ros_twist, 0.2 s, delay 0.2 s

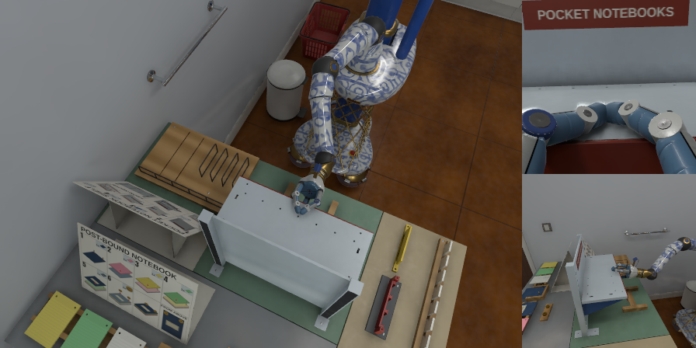R 899 38 238, 97 -1 24, 12 -85 -51, 6, tips 0 -9 144, 5 0 145, -18 10 144. Base. Camera 1342 111 1264, -44 -20 -88, -43 90 1

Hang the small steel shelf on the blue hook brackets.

twist: {linear: {x: -0.001, y: 0.004, z: -0.029}, angular: {x: 0.00, y: 0.00, z: 0.00}}
gripper: {position: 0.026}
thumb: {thumb_x: 0.000, thumb_y: 0.000, thumb_z: 0.000}
index: {index_x: 0.000, index_y: 0.000, index_z: 0.000}
middle: {middle_x: 0.000, middle_y: 0.000, middle_z: 0.000}
cmd_vel: {linear: {x: 0.000, y: 0.000}, angular: {z: 0.00}}
